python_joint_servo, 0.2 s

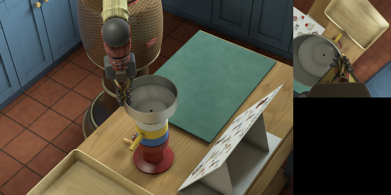R joints 43 37 15 59 1 69 -4, 576 -501 320, 0 1 -100, -63 -78 -1, 5. Torso joints 246. Camera 1427 -1200 1444, -51 48 -71, 71 70 -4
arm.servo_j([0.747, 0.638, 0.270, 1.029, 0.011, 1.208, -0.071])
arm.gripper.move(0.005)
torso.move(0.246)

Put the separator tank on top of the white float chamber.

arm.servo_j([0.747, 0.640, 0.273, 1.030, 0.011, 1.204, -0.071])
arm.gripper.move(0.023)
